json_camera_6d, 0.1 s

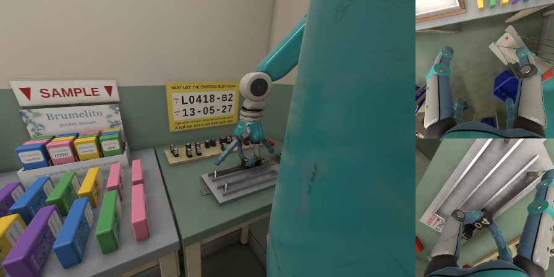R 117 67 476, -1 93 37, -40 -34 85, 17, tips 0 -15 122, 99 0 105, 0 15 122, -98 0 107. L -351 -21 -111, 0 93 37, 50 -32 80, 126, tips 0 73 123, 73 0 123, 0 -73 123, -73 0 123. Base. Head -60 22. Camera 284, 0 -93 -37
{"right": {"position": [0.117, 0.067, 0.476], "rotation": [-0.916, 0.141, -0.375, -0.401, -0.342, 0.850], "gripper": 0.017, "thumb": [0.000, -0.015, 0.122], "index": [0.099, 0.000, 0.105], "middle": [0.000, 0.015, 0.122], "ring": [-0.098, 0.000, 0.107]}, "left": {"position": [-0.351, -0.021, -0.111], "rotation": [-0.863, -0.187, 0.469, 0.505, -0.321, 0.801], "gripper": 0.126, "thumb": [0.000, 0.073, 0.123], "index": [0.073, 0.000, 0.123], "middle": [0.000, -0.073, 0.123], "ring": [-0.073, 0.000, 0.123]}, "base": [0.000, 0.000, 0.000], "head": [-1.041, 0.381]}

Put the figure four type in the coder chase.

{"right": {"position": [0.124, 0.071, 0.480], "rotation": [-0.916, 0.143, -0.375, -0.401, -0.343, 0.849], "gripper": 0.002, "thumb": [0.000, -0.006, 0.117], "index": [0.101, 0.000, 0.104], "middle": [0.000, 0.001, 0.114], "ring": [-0.098, 0.000, 0.107]}, "left": {"position": [-0.351, -0.021, -0.111], "rotation": [-0.863, -0.186, 0.469, 0.505, -0.321, 0.801], "gripper": 0.126, "thumb": [0.000, 0.073, 0.123], "index": [0.073, 0.000, 0.123], "middle": [0.000, -0.073, 0.123], "ring": [-0.073, 0.000, 0.123]}, "base": [0.000, 0.000, 0.000], "head": [-1.040, 0.382]}
